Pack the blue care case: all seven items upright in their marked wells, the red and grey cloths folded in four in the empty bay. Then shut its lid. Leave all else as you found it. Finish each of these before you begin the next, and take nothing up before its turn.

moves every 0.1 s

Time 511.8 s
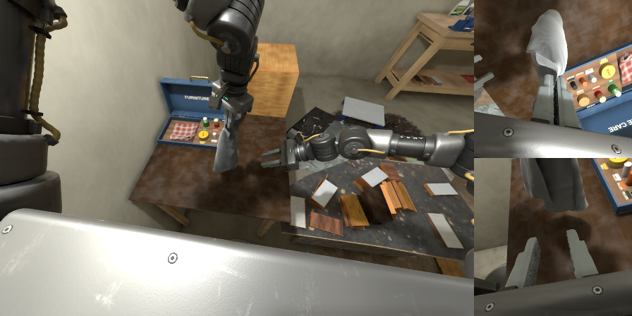C557 R526630336416553511513500599034e632563297 L495591346488599504428488569002e453489321 E508556

R489500506502500513500 L501499500500518498500
R490499505502500511500 L500500499501516498500
R492499504502500510500 L499500499500513498500
R495499503501500507500 L500500499500509499500e498497496
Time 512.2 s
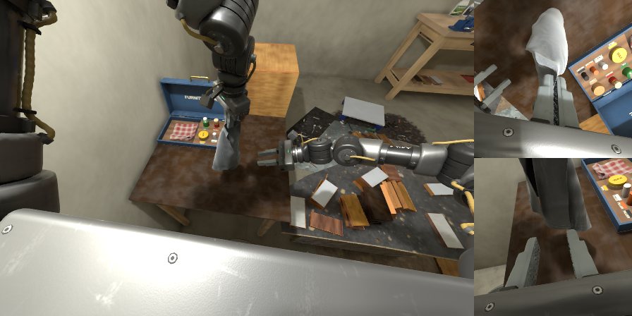C557 R523629339409540512513500599034e632571295 L495591346492599507444490582002e451488320 E508556

R497500502501500504500 L500500500500506499500
hold
hold
hold
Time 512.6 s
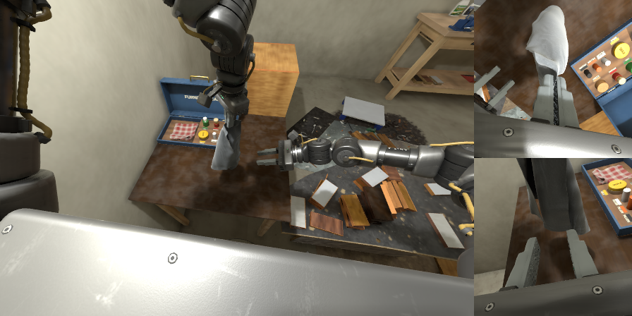C557 R522629339408538512513500599034e631573295 L496590346493599507447490584002e450487319 E508556

hold
hold
hold
hold
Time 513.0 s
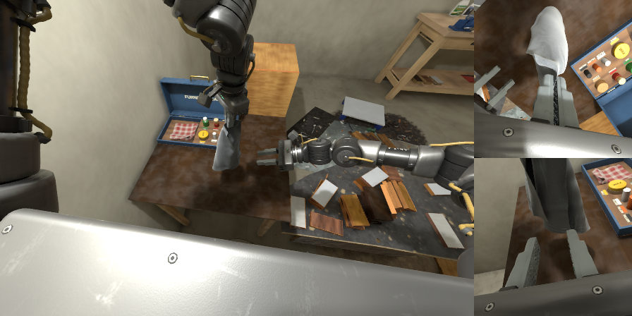C557 R522629339408538512513500599034e631573295 L496590346493599507447490584002e450487319 E508556

hold
hold
hold
hold
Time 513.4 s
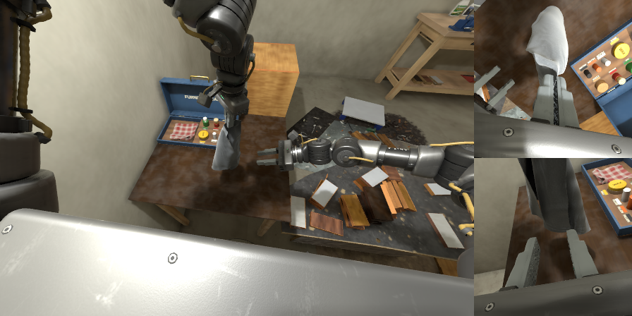C557 R522629339408538512513500599034e631573295 L496590346493599507447490584002e450487319 E508556

hold
hold
hold
R498500500500499501500
R497501500500497501500
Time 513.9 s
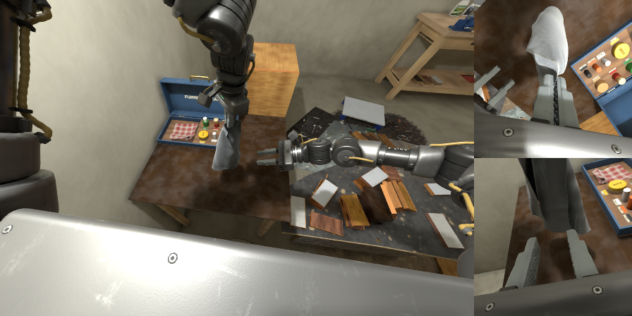C557 R522629339408537512513500599034e631573295 L496590346493599507447490584002e450487319 E508556

R494502501499494502500
R492503501499491503496
R488505501500488504500
R485506500500485505497
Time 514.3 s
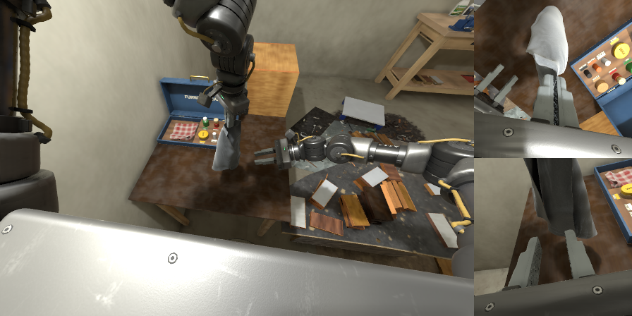C557 R519630339406534501502501600030e626574299 L496590346493599507447490584002e450487319 E508556

R484506500500484505500
R485506500500484505500
R484507499500486505500
R482507497499488504500
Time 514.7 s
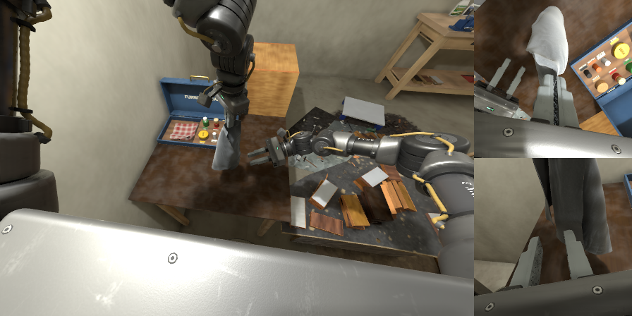C557 R513633339406527481481500598028e615577306 L496590346493599507447490584002e451487319 E508556

R482507496499491502500
R484505496500494501500
R489503497500496501500
R493502498
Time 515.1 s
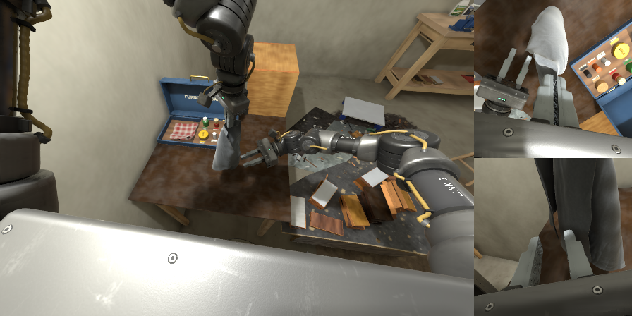C557 R507635338407524472471500596028e607579310 L496590346493599507447490584002e451487319 E508556

hold
R499500499
hold
hold
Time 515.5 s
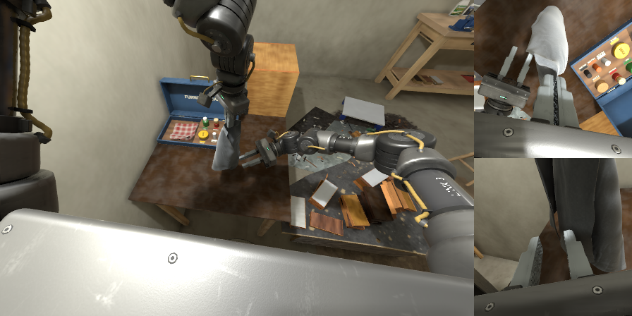C557 R506635338407524471470500596028e606580310 L496590346493599507447490584002e450487319 E508556

hold
hold
hold
hold
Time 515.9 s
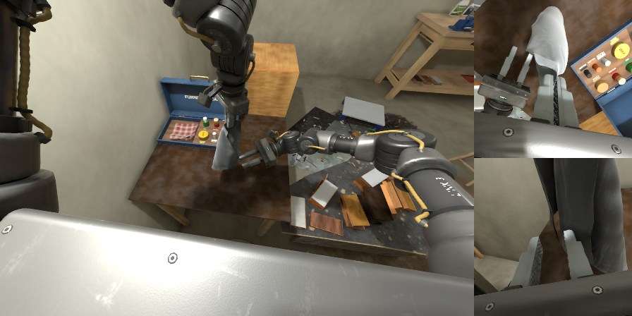C557 R506635338407524471470500596028e606579310 L496590346493599507447490584002e450487319 E508556

hold
R499501499500500500497
R497501498500500500496
R495501497
R492501496
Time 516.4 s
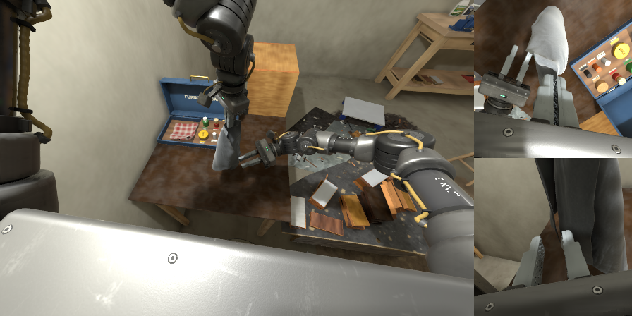C557 R505635337407524471470500596024e606580310 L496590346493599507447490584002e450487319 E508556

R489503495
R487503494
R486504494
R486503495
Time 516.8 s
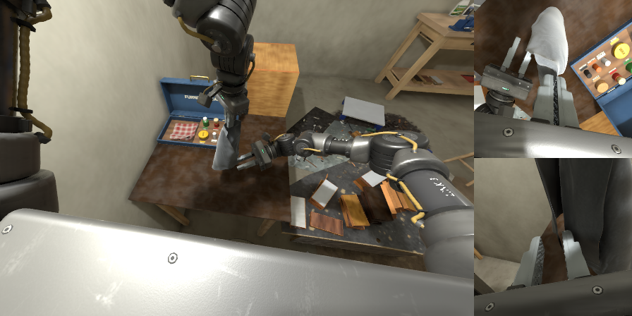C557 R501636335407524471470500596024e604581311 L496590346493599507447490584002e450487319 E508556

R487503495
R490502496
R493502498
R496501499
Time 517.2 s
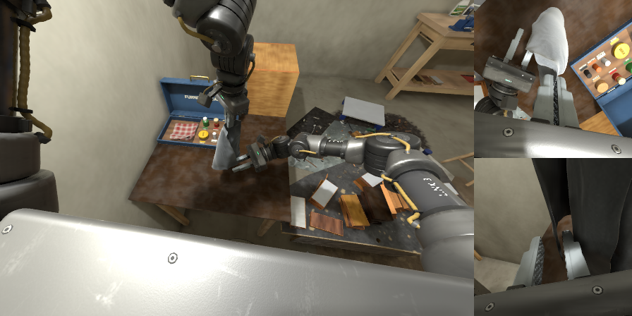C557 R496637333407524471470500596024e601583311 L496590346493599507447490584002e451487319 E508556

hold
hold
hold
hold
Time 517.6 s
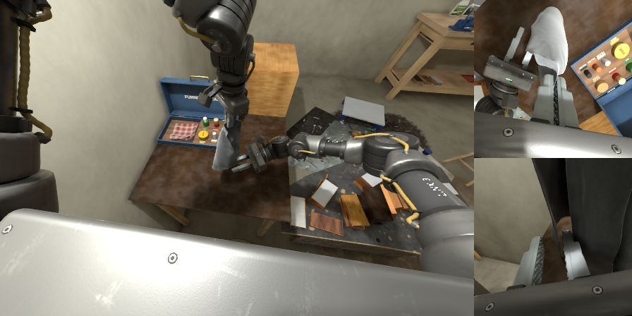C557 R496638333407524471470500596024e601583311 L496590346493599507447490584002e450487319 E508556

hold
hold
R500500500500500500476
hold
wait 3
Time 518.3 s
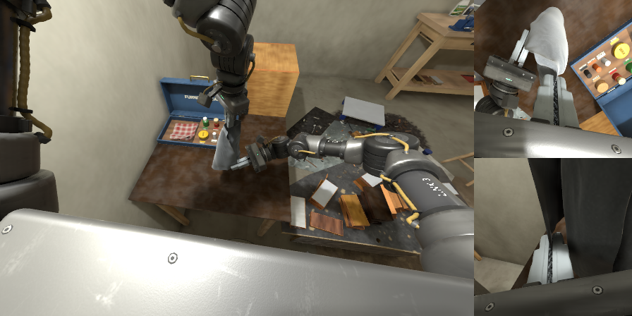C557 R496638333407524471470500596002e601583311 L496590346493599507447490584002e450487319 E508556

hold
hold
hold
hold
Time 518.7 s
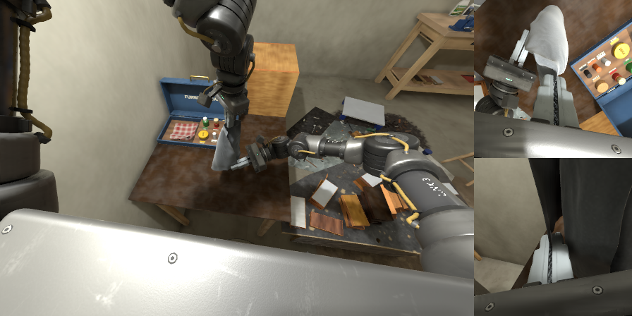C557 R496638333407524471470500596002e601583311 L496590346493599507447490584002e450487319 E508556

hold
hold
hold
hold
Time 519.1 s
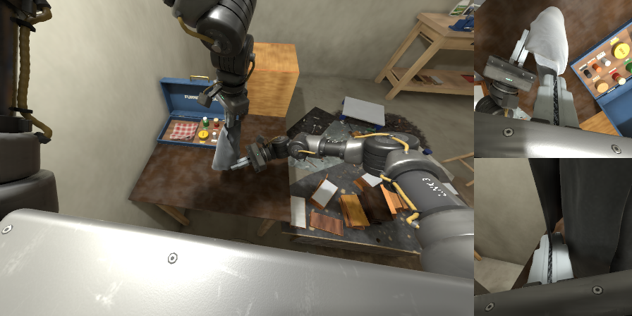C557 R496638333407524471470500596002e601583311 L496590346493599507447490584002e450487319 E508556

hold
R501499499500500499500 L500500499500498500500
R503500499 L500500498500496500500
R506500498501501497500 L500501497500493500500
R508500497502501496500 L500502497500490499500
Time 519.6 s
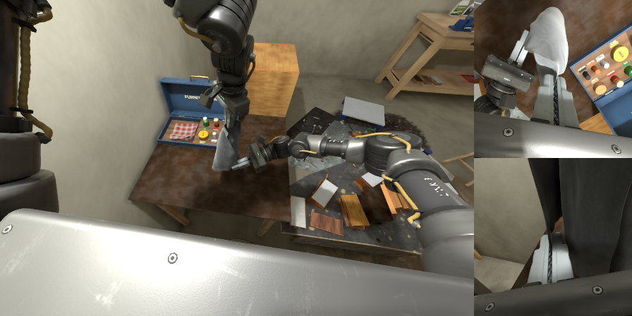C557 R497638333408526472471500596002e602582311 L496590345492599507443490581002e451487320 E508556

R512500497502502494500 L500503496500486498500
R515501496502503492500 L499503494500482498500
R516501496502503491500 L499503494500481498500
R516501496502503491500 L499503494501480498500
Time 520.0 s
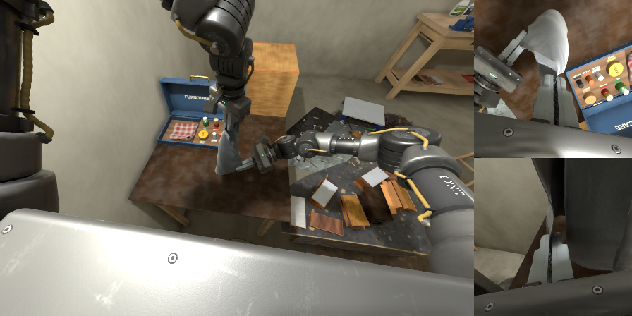C557 R502638332409534476474500597002e608577310 L495591343493600505428491569002e448489321 E508556

R516500496502502492500 L500504494501480498500
R516500495502503492500 L500504494500480498500
R516499495502503492500e512481499 L500504493500481498500e497502503
R516499495502503491500e511480499 L499504494500480498500
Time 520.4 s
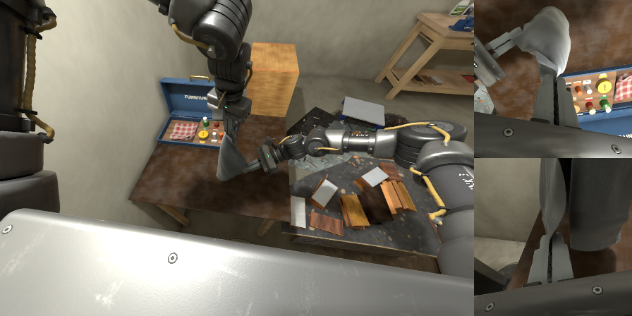C557 R509638330413546481478500598002e613570309 L495593341495600504410494544002e446491323 E508556

R515498496502503491500 L499503494500480498500
R515498495502503491500 L499503494500480499500
R515497495501503492500 L500503493500480499500
R515496496501503492500 L500504493500480499500
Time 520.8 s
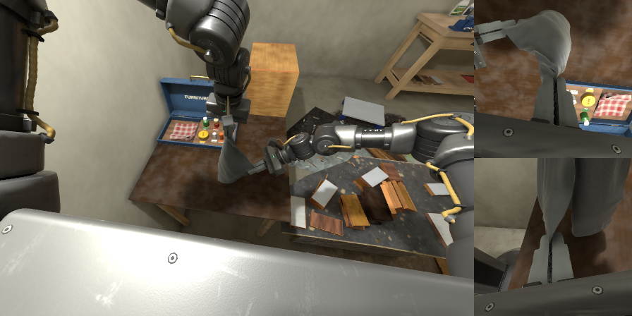C557 R515637328419557485482500598002e618564308 L495595338496600503402495518002e445492324 E508556

R515496496501503491500 L500504494500480498500
R514496495501503491500 L500503494499480498500
R514496495502504491500 L499503494499480498500
R514495495501504491500 L499504494500481499500
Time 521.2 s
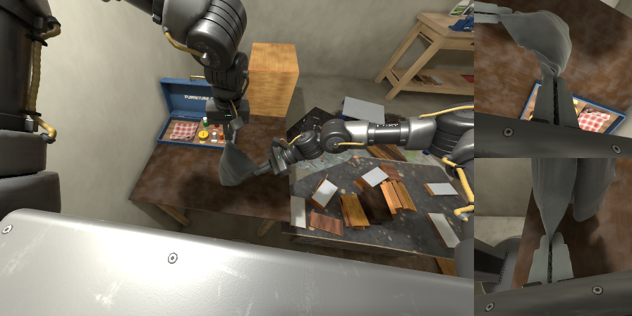C557 R521636326426566490487500599002e621557307 L495596336498600502400498490002e443495326 E508556

R514494496501503491500 L500504494500481499500e498502502
R513494496500503492500 L500503494499480499500e499502501
R512494495499503492500 L499503494498480500500
R511493495499503491500 L499504494498480500500
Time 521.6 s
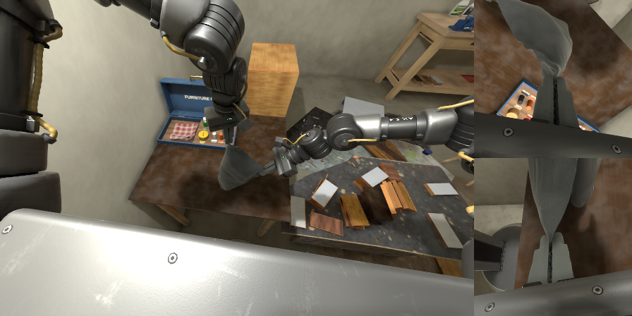C557 R526633325433574494492501600002e622551307 L495597334498600500407498464002e442496327 E508556

R511492495499503491500 L499504494499480500500
R511491495499503491500 L499503494499480500500
R511491495499503492500 L500503493499481500500
R511491495500503491500 L501503493499481500500
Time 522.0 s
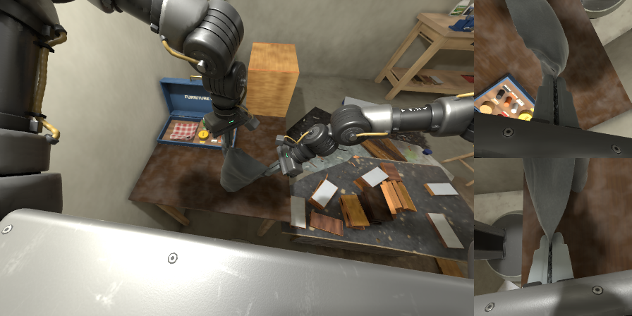C557 R530630323442582495496503600002e622543307 L495599331499600498420498440002e441498328 E508556

R511491495499503491500 L500504493498480500500
R511489495498503490500 L499504493498480500500
R511488494497503489500e489472503 L499505493498481501500e501503502
R510486493497503488500 L499505492497481502500
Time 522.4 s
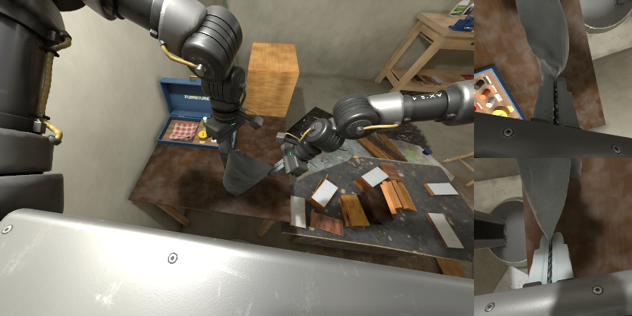C557 R535626321453588496501505600002e620535307 L495601329499600495439496421002e441500330 E508556

R510485493497503488500 L499505491497480502500
R510484493496503488500 L500505491497480502500
R509483493496503488500 L500505492497481502500
R509481492495503486500 L500505491497482502500
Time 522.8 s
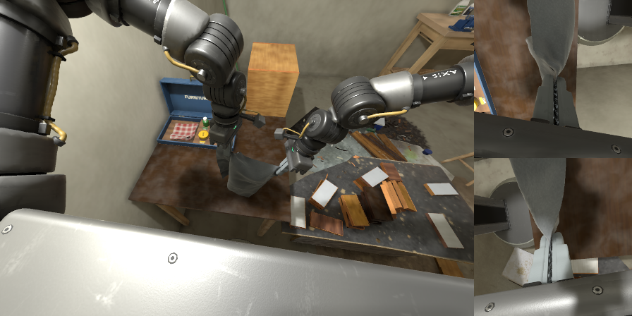C557 R539620318468595493506509599002e613524309 L495603325498600491462491408002e441503331 E508556

R508477490494502484500 L499506489496484502500
R508474489494501483500 L499507488496487502500
R506476490494501484500 L499507488496490502500
R505481492495501487500 L499505490497492501500
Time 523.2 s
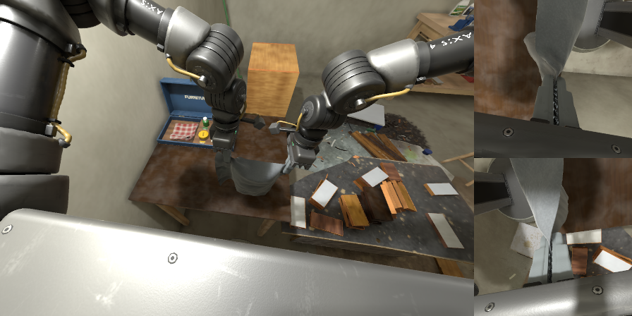C557 R542610314489598486511515598002e602511309 L494605321497599485481485403002e441506333 E508556

R504487495496501491500 L500503494497494501500
R503492497498500495500 L500502497
R502496498499500498500 L501501498499498500500
hold
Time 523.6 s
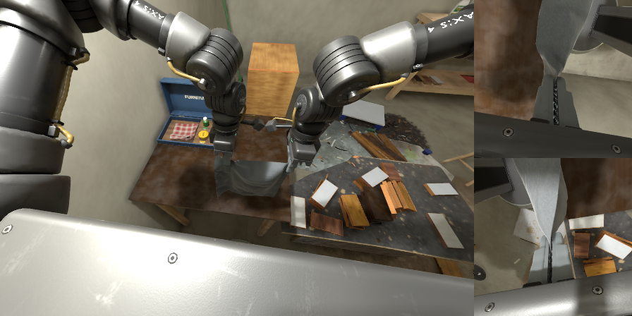C557 R543607313497599483513517598002e597506309 L494606319498598483487482402002e441508334 E508556

hold
L500500500
hold
hold
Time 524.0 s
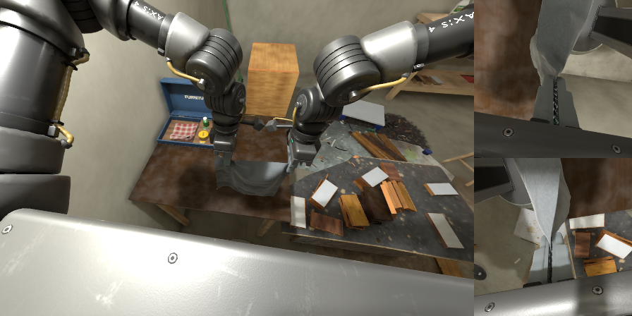C557 R543606313497599483513517598002e597506309 L494606319498598483487482402002e440508334 E508556

hold
hold
hold
hold
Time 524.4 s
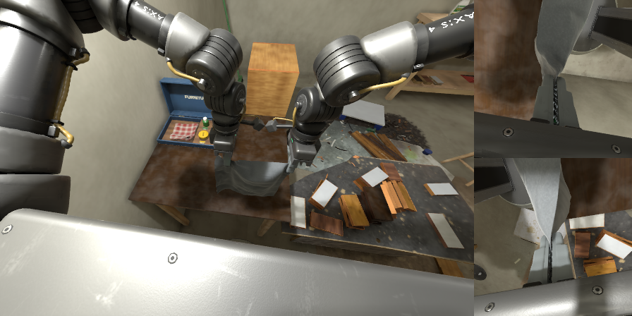C557 R543607313497599483513517598002e597506309 L494606319498598483487482402002e440508334 E508556

hold
hold
hold
hold
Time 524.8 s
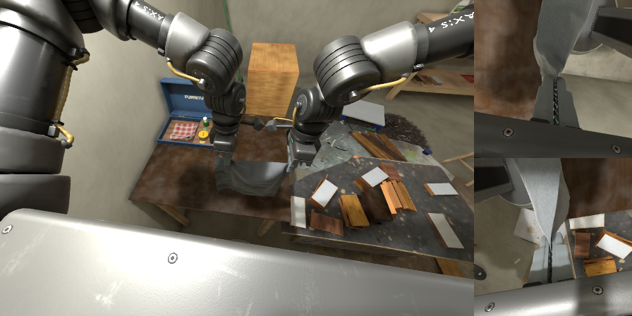C557 R543607313497598483513517598002e597506309 L494606319498598483487482402002e440508334 E508556

hold
hold
hold
hold
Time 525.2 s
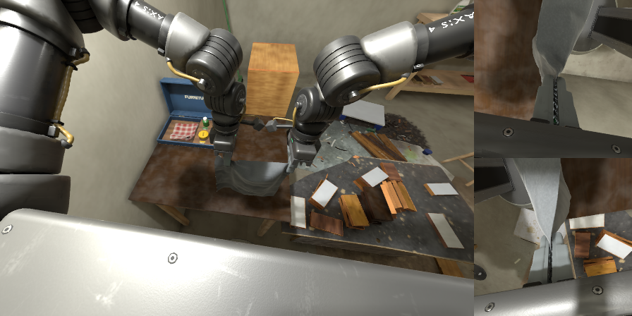C557 R543607313497599483513517598002e597506309 L494606319498598483487482402002e440508334 E508556

hold
hold
hold
hold
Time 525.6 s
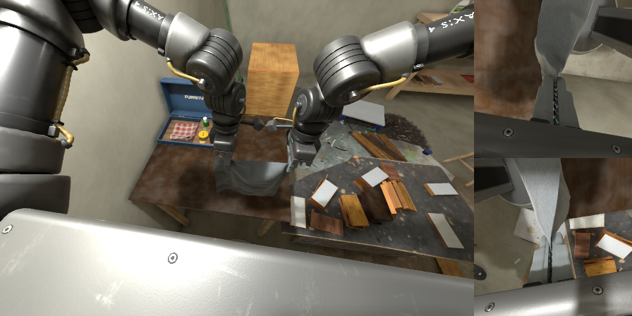C557 R543607313497599483513517598002e597506309 L494606319498598483487482402002e440508334 E508556

R500501500 L500501500
R500506500e496503499 L500507500e502504499
R500515500e496511499 L500515500e502512499
R499521500e497520500 L499522500e501520499
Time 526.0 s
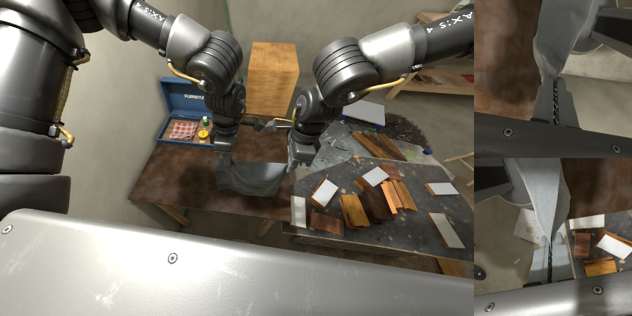C557 R543607313497599483513517598002e597506309 L494607319498598483487483402002e441508334 E508556

R500522500e499523500 L499523500e500522500
R500518500e500520499 L500518500e500519499
R500510500e500511499 L500509500e500511499
Re499504499
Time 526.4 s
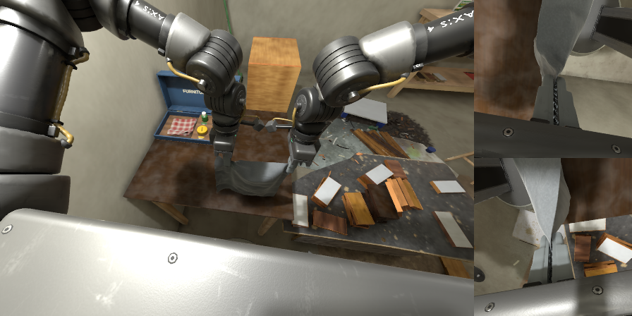C557 R543607312497598483513517598002e597505309 L494606319498598482487482402002e441507333 E508556

hold
hold
L500501500
hold
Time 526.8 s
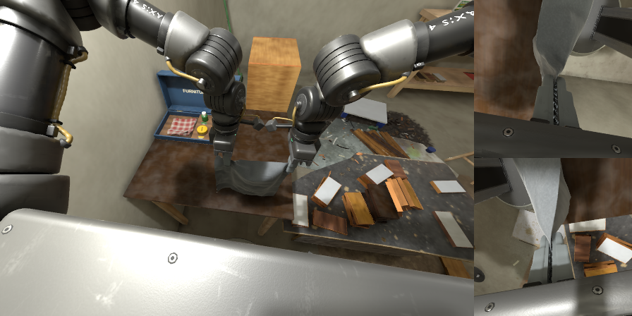C557 R543606313497599483513517598002e597505309 L494606319498598483487483402002e441507334 E508556

hold
hold
hold
hold
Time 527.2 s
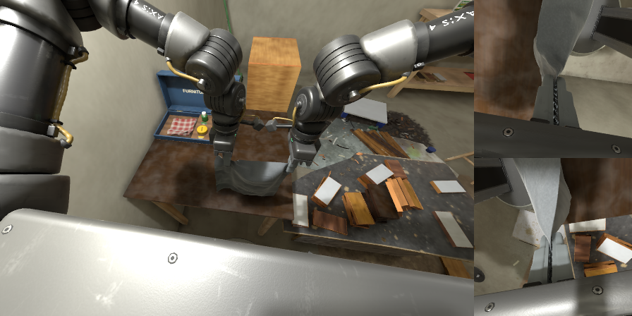C557 R543606313497599483513517598002e597505309 L494606319498598483487482402002e441507334 E508556

hold
hold
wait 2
R501500497 L500500497
R502501494499500499500 L501500494499500501500
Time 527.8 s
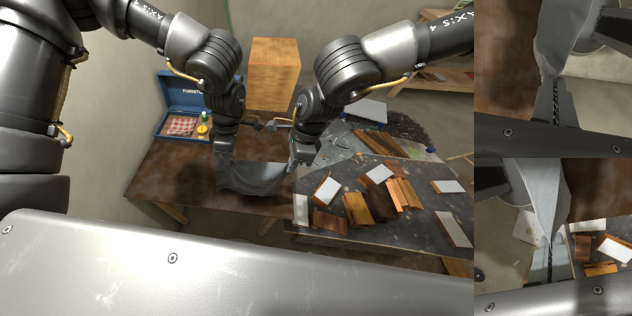C557 R543606312497598483513517598002e597505309 L494606319498598483487482402002e441507333 E508556

R504501489498500500500 L503501489498500501500
R505503487496500500500 L504503487497501501500
R506510493496500500500 L505511493497501500500
R506517504496500500500 L505517504497500500500
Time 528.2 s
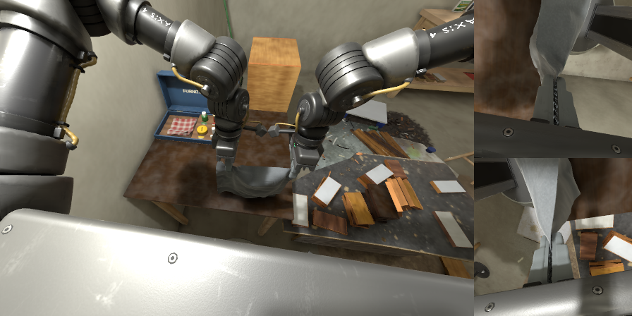C557 R545609309498598479513522597002e598507310 L496609316497598479487479403002e443509335 E508556

R505519516497500500500 L505519517497500500500
R505516523497500500500 L504516524497500500500
R504515526498500500500 L504515526498500501500
R504515526498500501500 L504514525
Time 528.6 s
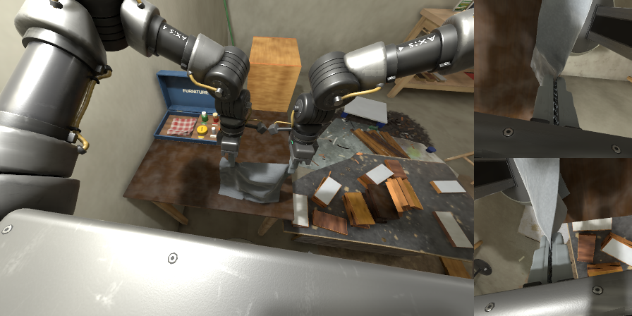C557 R547616317497597475513526596002e598513312 L498616324496597475487475404002e445515336 E508556

R504516524 L504516524499500500500
R504518523 L503518524e509512503
R503520523 L503520523
R503521522 L503521522502500500500
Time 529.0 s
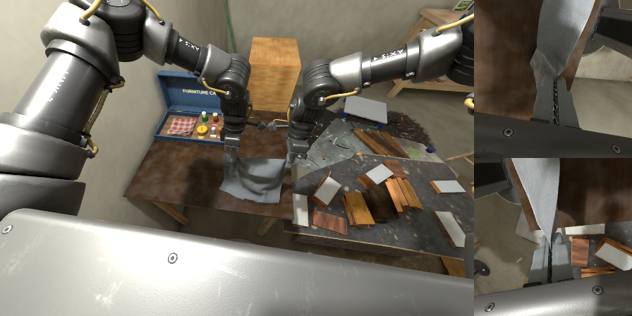C557 R548622326497596474513527596002e595519316 L499622333496597474487474404002e449521338 E508556

R503521522499500500500 L503521521
R503521521 L503521521
R503521522e492523508 L503521522
R504521521e494523507 L503521521501500500500
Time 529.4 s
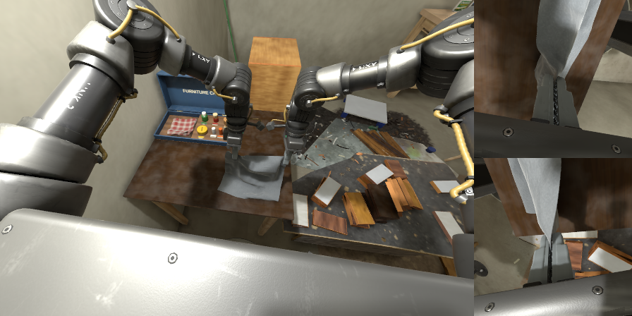C557 R550631335496596473513528595002e591527319 L500631342496597476487475404002e453527339 E508556

R504522520e491523507 L503522521502500500500
R503523520e492522506 L504523520503500499500
R503523520502500499500e491526506 L503523520504500499500e504525503
R503523519 L503523519505500499500
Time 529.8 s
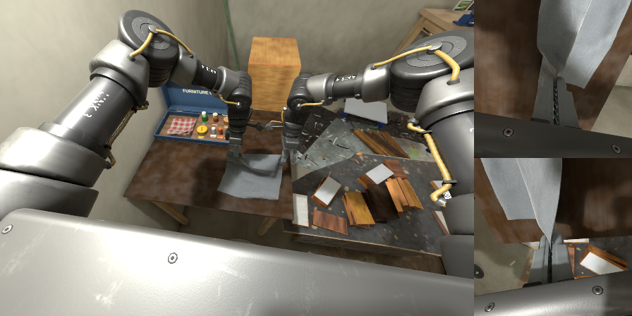C557 R551640343497596474513527596002e588537322 L501640350497598479486479403002e457535340 E508556

R503523519 L503523519505500499500
R503524519501500500500e488525504 L503524519504500500500e508526501
R503524519502500500500e489527503 L503523520504500500500e508527500
R503524519e488526502 L503524519504500499500e508528499
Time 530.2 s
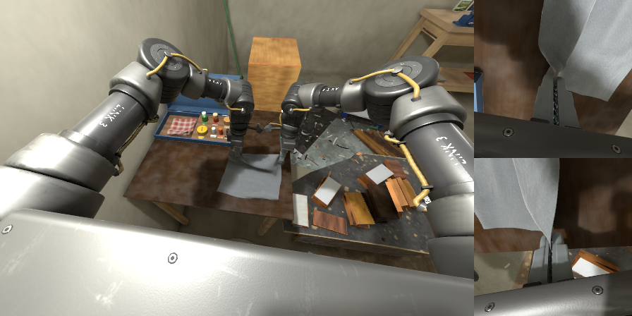C557 R552650351497597475513525596002e583546323 L503650358497599484486484402002e460546340 E508556

R503524520503500500500e486526502 L503524520505500499500e506525498
R503524520504500499500e486527501 L503524519506500499500e507524497
R503524520504500499500 L503524519506500499500e507524496
R503523518504500499500 L503523519506500499500e509525497
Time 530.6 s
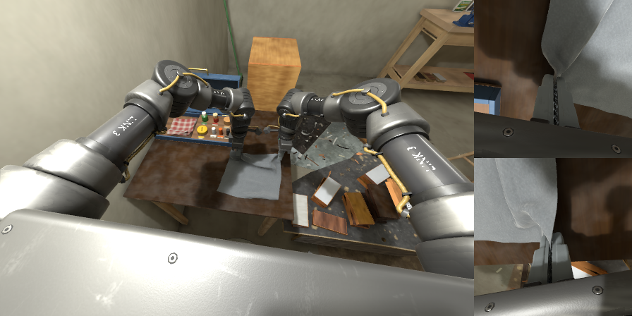C557 R554660359498598479513521597002e577557324 L504660366499600491486491401002e463555339 E508556

R502520516e484524498 L503520517505500499500e509522494
R502517513503500500500e486522499 L502516513504500500500
R501512509 L501511509503500500500
R502506506 L501507505
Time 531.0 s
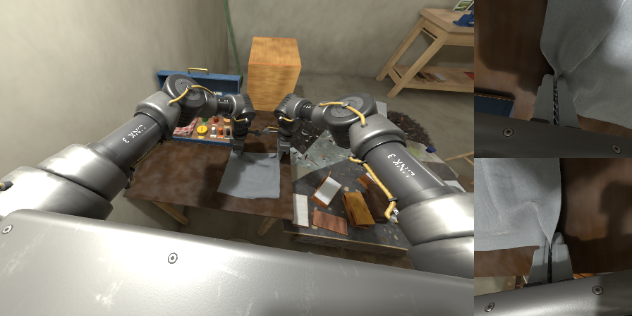C557 R554666363498598482513518597002e571565323 L505665370499600496486496401002e466562337 E508556

R500503502
L500501501501499500500
R500500500
hold
hold
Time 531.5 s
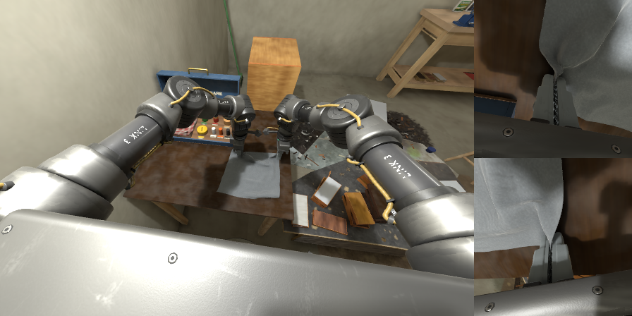C557 R554666364498598482513518598002e569566323 L505666371499600497487497401002e467563337 E508556

hold
R500500501501501499510 L500499500500500500505
R500500502502501499515 L500499502500500500515
R501499504503500500500 L500500504501500500500
R501498508505500500520 L501500506502500500518
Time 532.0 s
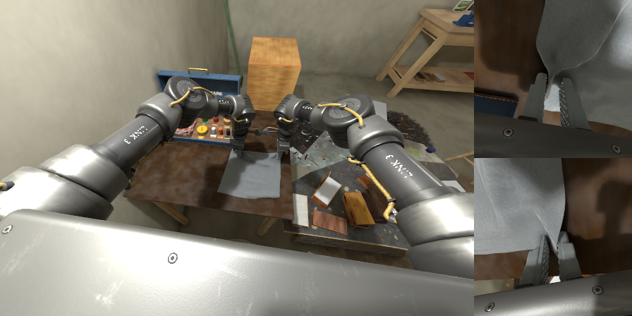C557 R555666365498599484514516598017e571565323 L505666372499600497487497401017e467563337 E508556

R502494513507500499500 L501497507
R502490516509500499504 L501492508502500499507
R502484513508500499500 L500484506502500499500
R501480506505500499505 L499478502501500500503
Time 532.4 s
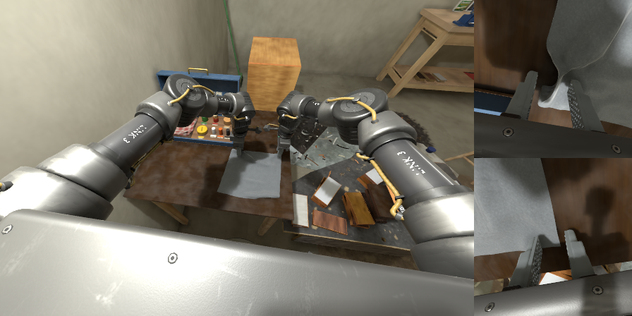C557 R555663370500600495514505599029e575561323 L505663374500600500487500401038e466561337 E508556

R499479497 L497476496
R498481490501500500504 L496479492
R497484483 L493483490
R496486479501500500504 L492486488500500500505
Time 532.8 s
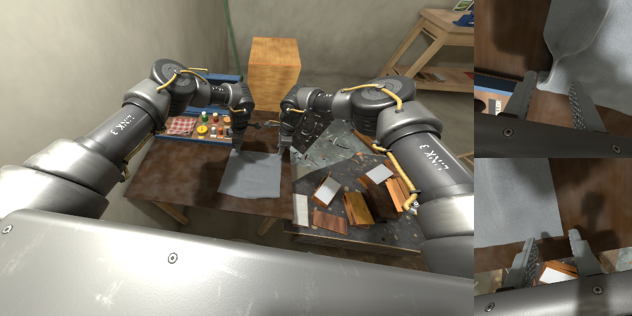C557 R555655367500600497514503599038e582554323 L504655372499600500487500401041e461554340 E508556

R496488476501500500500 L490489487
R496488477501500500504 L490489487
R496488476501500500500 L490489487
R496489477501500500503 L490488488500500500503
